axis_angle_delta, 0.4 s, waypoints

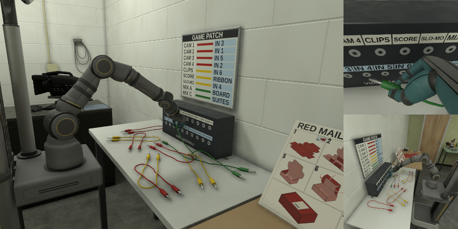R 615 70 109, 9 63 -77, 87 -42 -24, 4, tips 14 27 104, 13 49 106, 5 38 53. Base. Camera -19 -925 459, 50 83 -24, 86 -51 1

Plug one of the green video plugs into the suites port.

position: -1.6 -5.0 0.8; rotation: 0.16 0.30 -0.94 22.2; gripper: 0.0; thumb: 0.0 1.1 -0.3; index: 0.1 -1.0 -0.3; middle: 0.0 0.0 0.0
base: 0.0 0.0 0.0
